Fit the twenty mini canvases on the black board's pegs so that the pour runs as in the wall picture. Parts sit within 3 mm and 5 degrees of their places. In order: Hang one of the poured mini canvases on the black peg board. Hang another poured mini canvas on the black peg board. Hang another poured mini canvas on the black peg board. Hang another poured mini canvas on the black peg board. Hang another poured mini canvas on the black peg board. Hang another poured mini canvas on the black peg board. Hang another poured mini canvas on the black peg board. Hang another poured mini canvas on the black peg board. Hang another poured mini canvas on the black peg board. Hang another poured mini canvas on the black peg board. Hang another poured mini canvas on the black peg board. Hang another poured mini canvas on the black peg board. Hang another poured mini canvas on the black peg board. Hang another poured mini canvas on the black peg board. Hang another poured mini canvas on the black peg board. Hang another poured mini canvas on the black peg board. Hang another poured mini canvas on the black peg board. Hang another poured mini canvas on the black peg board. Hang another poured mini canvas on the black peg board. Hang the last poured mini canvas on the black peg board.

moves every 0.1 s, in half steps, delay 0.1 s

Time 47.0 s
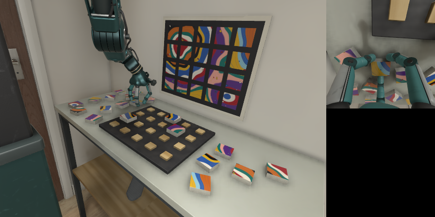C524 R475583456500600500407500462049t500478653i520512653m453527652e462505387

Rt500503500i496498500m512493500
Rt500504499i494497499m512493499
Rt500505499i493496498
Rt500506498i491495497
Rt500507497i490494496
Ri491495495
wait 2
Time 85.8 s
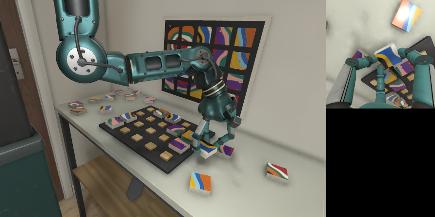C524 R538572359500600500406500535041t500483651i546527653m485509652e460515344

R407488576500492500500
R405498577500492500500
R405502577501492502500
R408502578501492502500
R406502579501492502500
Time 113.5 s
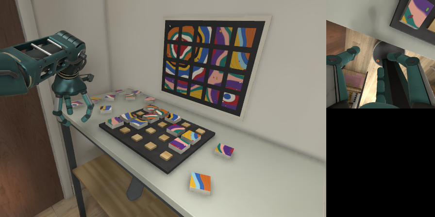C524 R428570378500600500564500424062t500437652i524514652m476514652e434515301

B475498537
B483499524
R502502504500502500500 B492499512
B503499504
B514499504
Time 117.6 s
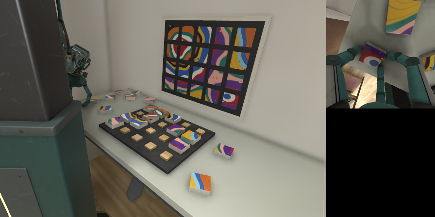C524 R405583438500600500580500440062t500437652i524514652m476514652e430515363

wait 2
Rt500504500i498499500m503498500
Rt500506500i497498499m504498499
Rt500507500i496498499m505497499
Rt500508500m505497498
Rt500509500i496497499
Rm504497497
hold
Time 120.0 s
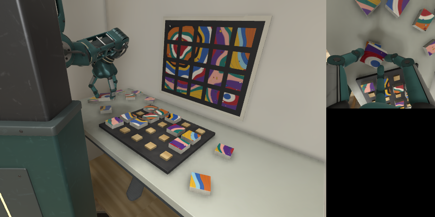C524 R447567434508598520598488516044t500447653i517510653m483510652e429515368

R585498477518456456500
R578498471508450455500
R573500464497446457500
R570500462489444459500
R565500457482442464500
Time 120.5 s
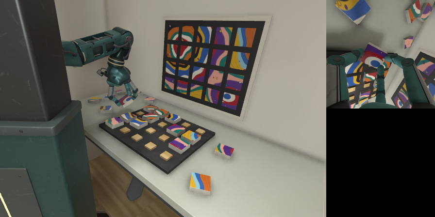C524 R469566427529588538571454553044t500447653i517510653m483510652e424515362

R559500454475442467500
R556502449468442474500
R554502445463444481500
R552502436459446489500
R549502429456450496500
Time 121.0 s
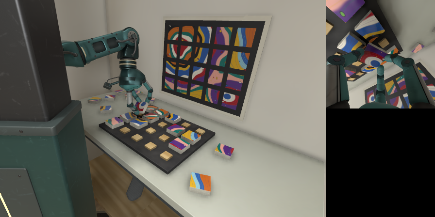C524 R484566413529590532523462590044t500447653i517510653m483510652e424515364

R545502421456456508500
R538504413456460519500
R529506406463462526500
R525508403471462527500
R531510404481454517500
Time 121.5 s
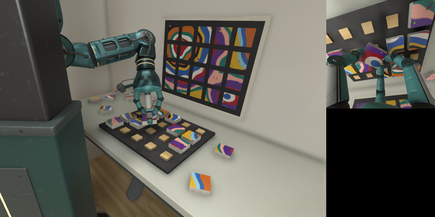C524 R493568389506600506487495599044t500447653i517510653m483510652e430515369

R541510406491442506500
R541508408496436501500
R536506411496438497500
R528510420499444496500
R520514434498452498500
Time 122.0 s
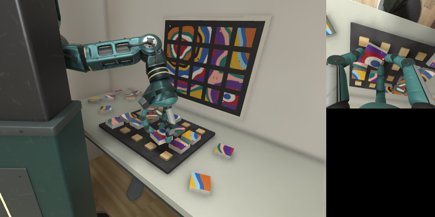C524 R502570365499600501440499580044t500447653i517510653m483510652e427515368

R512518457498468498500
R506518479498484498500
R501510492
hold
R500500500
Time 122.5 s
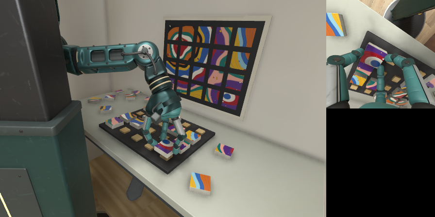C524 R504573357500600500425499567044t500447653i517510653m483510652e425515369

hold
R500502500
R504510501
R504518503
R504522503
R502522502
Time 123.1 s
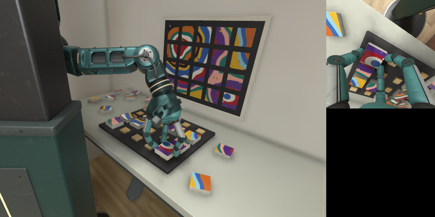C524 R504576358500600500426500567044t500447653i517510653m483510652e425515369

R502518500
R500512500
R500506500
hold
R500500500500498500500
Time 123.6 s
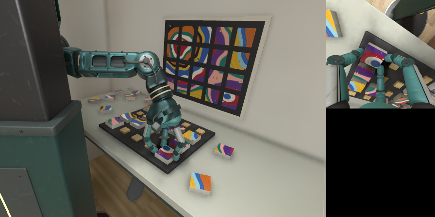C524 R504580358500600500426500567044t500447653i517510653m483510652e426515369

hold
hold
Rt500488500i507504500m494504500
Rt500482498i506503499m494503499
Rt500480498
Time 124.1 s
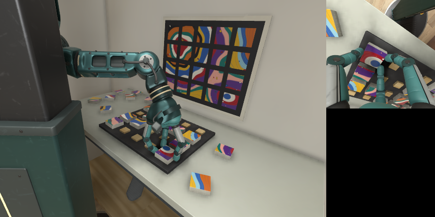C524 R504580358500600500425500566050t500443653i519511653m481511652e425515369

Rt500491499i506503500m493504500
Rt500502501i504502501m496503501
Rt500507501i502501500
Rt500507501m500500501
Rt500504500
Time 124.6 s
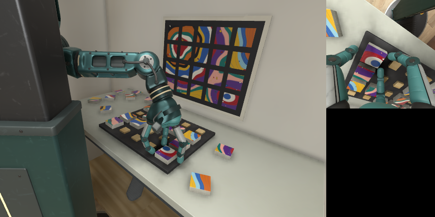C524 R504580358500600500425500566066t500434652i525514653m474515652e425515369

hold
hold
R500490500
R502476500
R509466504
R525462507500498500500
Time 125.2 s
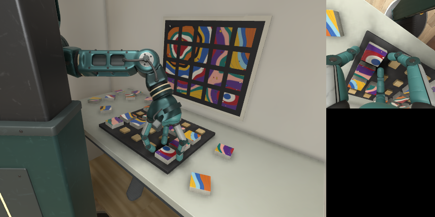C524 R505577358500600500425500566064t500437652i525514652m475515653e425515369

R558466514500494500500
R588476522500492500500
R609486525500490500500
R617494527500490500500
R617500529500490500500
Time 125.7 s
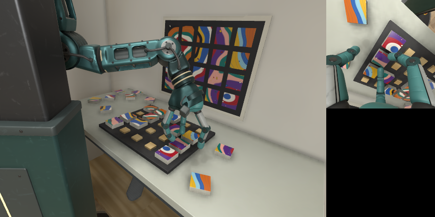C524 R522570362500600500422500562064t500437652i525514652m475515653e442514369

R609506527500490500500
R593516523500492498500
R572524519500494498500
R541526511
R516520503
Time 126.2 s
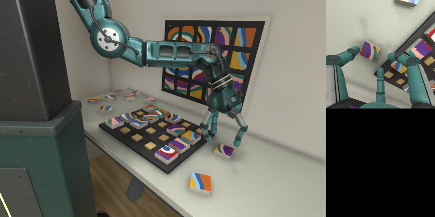C524 R549573368499600500417499556064t500436652i525514652m475515653e469505372

R500512500
hold
R498500500
hold
R500502500
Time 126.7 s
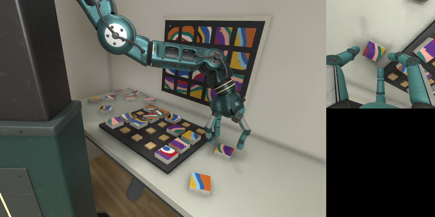C524 R551576369500600500417500555064t500436652i525514652m475515653e472504373

R500510500
R500520500
R500526500
R500526500
R500524502
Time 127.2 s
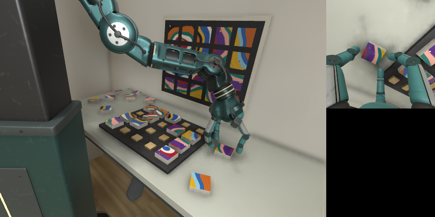C524 R551580369500600500417500555064t500436652i525514652m475515653e473503373

R500518500
R500510500
hold
hold
Rt500511500i493496500m507496500
hold
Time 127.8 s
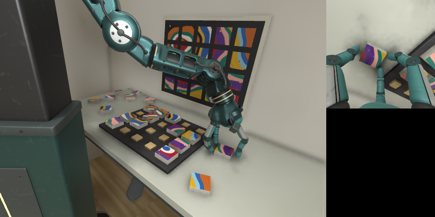C524 R551583369500600500417500555064t500437652i525514652m475514653e475502373

Ri493496500m507496500
hold
Rt500503500i497498500m503498500
Rt500505500i496498500m504498500
Rt500507500i496498499m505497499
Rt500508499i496498498m505497498
Rt500509499m505497497
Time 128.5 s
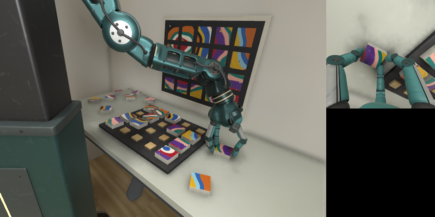C524 R551583369500600500417500555045t500447653i517510653m483510653e475502373

Rt500510499i496498497m504498497
hold
hold
R500488500
R500476500
